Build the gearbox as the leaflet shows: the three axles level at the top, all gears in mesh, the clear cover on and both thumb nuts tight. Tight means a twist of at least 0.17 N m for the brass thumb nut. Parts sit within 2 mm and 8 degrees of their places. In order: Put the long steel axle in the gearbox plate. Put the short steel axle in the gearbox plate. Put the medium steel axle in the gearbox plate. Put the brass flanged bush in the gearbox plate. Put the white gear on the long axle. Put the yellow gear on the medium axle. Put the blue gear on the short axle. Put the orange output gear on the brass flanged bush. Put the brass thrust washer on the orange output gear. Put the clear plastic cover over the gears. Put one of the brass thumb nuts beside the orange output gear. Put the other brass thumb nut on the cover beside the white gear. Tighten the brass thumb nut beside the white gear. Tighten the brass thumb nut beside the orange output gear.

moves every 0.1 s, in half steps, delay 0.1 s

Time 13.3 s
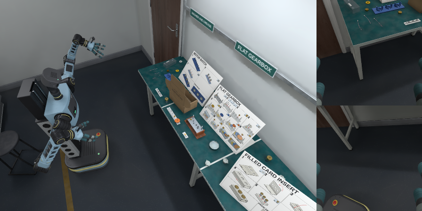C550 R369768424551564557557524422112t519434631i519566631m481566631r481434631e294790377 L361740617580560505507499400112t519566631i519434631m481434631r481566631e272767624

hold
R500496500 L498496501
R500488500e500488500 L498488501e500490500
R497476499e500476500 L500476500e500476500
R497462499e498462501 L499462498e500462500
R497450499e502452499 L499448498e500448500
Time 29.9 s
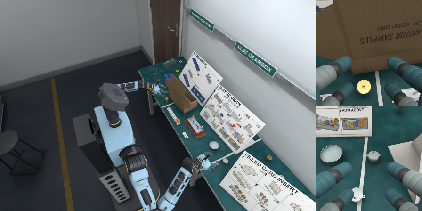C550 R566776372570561538548500412039t519472631i519528631m481528631r481472631e478770299 L497776522575560528535501406040t519528631i519472632m481472632r481528632e381760510

hold
hold
hold
R487486512500494500500 L508500479500502500500t500502500i500497500m500497500r500503500
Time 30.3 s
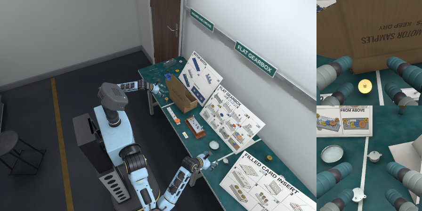C550 R565776373570561538548500412039t519472631i519528631m481528631r481472631e478770299 L497776522575560528535500406040t519528631i519472632m481472632r481528632e381760510

R475474529500486500500 L519504454500504500500
R465486542500482500500 L532514423499508498500
R463508547500482500500 L544526400501510497500
R470518537 L549542390501512496500
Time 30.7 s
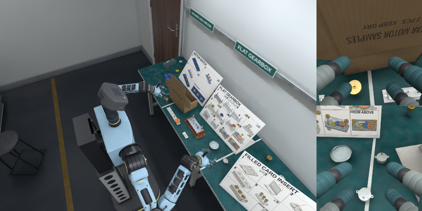C550 R562774377567561542553500415040t519472631i519528631m481528631r481472631e480769299 L500777515575560526533500406044t519530631i519470631m481470631r481530631e384761510

R481514521 L549550390501512496500
R490506507502496499500 L540552408499512498500e543554470
L528546430499510498500e531540473
L516532457e516524484
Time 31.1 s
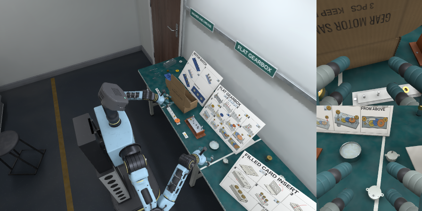C550 R559776381566560545557500418040t519472631i519528631m481528631r481472631e479770300 L508785500578559522527501404044t519530631i519469631m481469631r481530631e393771506

hold
hold
hold
hold
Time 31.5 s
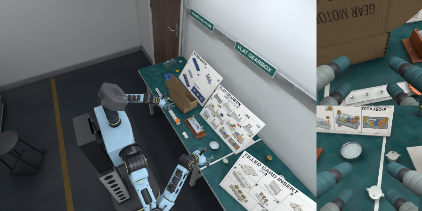C550 R559776381566560546557500418040t519472631i519528631m481528631r481472631e479771300 L509788496578559521525500403044t519530631i519469631m481469631r481530631e395774504

L506524505t500494500i500507500m500507500r500493500
L514548510t500488500i500513500m500513500r500487500
L514566510t500488500i500513500m500513500r500487500
L506568506t500494499i500506499m500506499r500494499
L501558502t500492497i500513496m500513496r500487496
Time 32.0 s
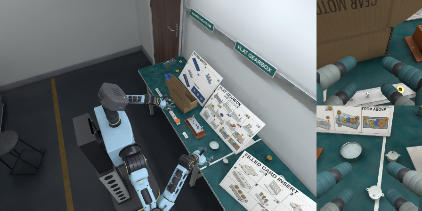C550 R559776381565560546557500418040t519472631i519528631m481528631r481472631e479771300 L511794497578559521525500403025t519520631i519479632m481479632r481521632e395776503

L498542501t500496500i500505500m500505500r500496500
L497526499t500492497i500513495m500513495r500487495
Lt500484493i500524488m500524488r500476488
Lt500498500i500504499m500504499r500496499
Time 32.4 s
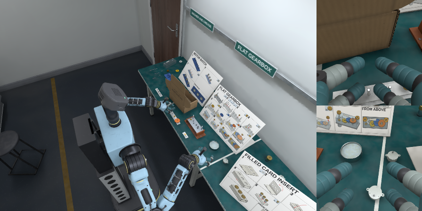C550 R559776381566560546557500418040t519472631i519528631m481528631r481472631e479771300 L511802497578559521525500403009t519513630i519488630m481488630r481512630e394778500

Lt500495499i500509497m500509497r500491497
Lt500506504i500490505m500489505r500511505
Lm500489504r500511504
Lt500500502i500498503m500496503r500509503
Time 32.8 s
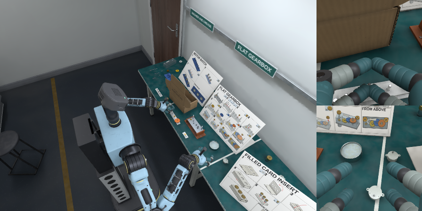C550 R559776381565560546557500418040t519472631i519528631m481528631r481472631e479771300 L511802497578559521525500403000t519509629i519495628m481495628r481505628e393778500

L503498501499498498500t500496500m500500501
L505498503t500495500r500502500
Lt500495500i500504500m500503500
Lt500495500i500504500m500503500
